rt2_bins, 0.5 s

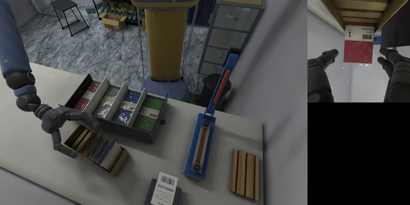R 900 -282 166, 38 86 -34, -91 41 0, 114, tips 0 -69 177, 15 68 178, -15 67 178. Base. Camera 1087 39 756, -53 -9 -84, -9 100 -5

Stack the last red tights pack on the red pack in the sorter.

0 137 149 120 132 127 128 63 128 128 128 128 128 128 128 128 128 128 128 128
